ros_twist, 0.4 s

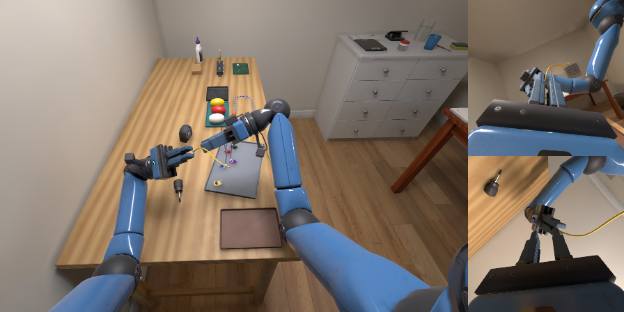R 591 -23 263, -10 93 -35, -84 11 53, 28. L 569 33 266, -26 -80 54, -86 -6 -51, 11. Camera 110 -15 707, 69 -13 -72, -18 -98 0

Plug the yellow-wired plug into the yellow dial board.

right_twist: {linear: {x: 0.042, y: 0.014, z: 0.009}, angular: {x: 0.11, y: 1.89, z: -0.11}}
right_gripper: {position: 0.028}
left_twist: {linear: {x: 0.048, y: 0.012, z: 0.003}, angular: {x: 0.32, y: -0.33, z: 0.34}}
left_gripper: {position: 0.007}
